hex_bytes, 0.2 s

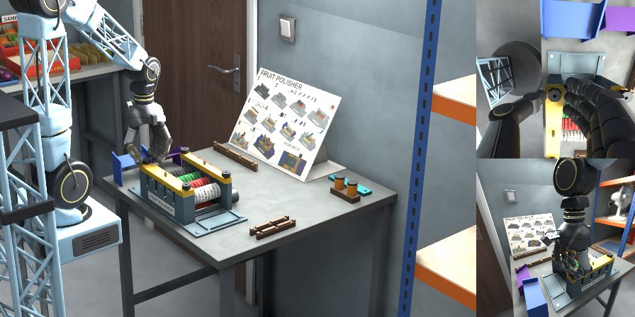R -283 960 2226, 0 100 0, 82 0 58, 33, tips 0 -29 176, 30 27 178, 0 27 178, -30 27 178. Base. Camera 1104, 0 40 92, 100 0 0

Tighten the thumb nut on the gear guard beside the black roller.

8008008007FF80040CC97800800800800800800800800800800800800800800800
